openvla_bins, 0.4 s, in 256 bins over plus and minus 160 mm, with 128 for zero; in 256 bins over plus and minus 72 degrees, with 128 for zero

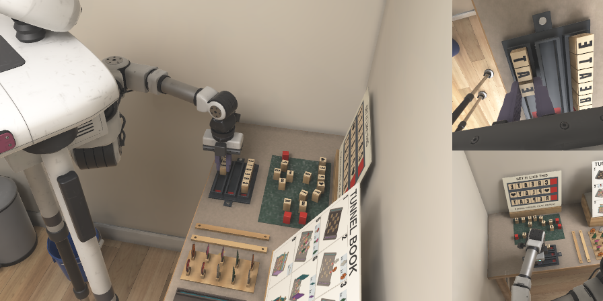R -8 48 1380, 1 76 64, 98 13 -17, 19. Base. Camera 966, 0 -76 -65

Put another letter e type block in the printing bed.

128 129 129 128 128 128 30 128 128 128
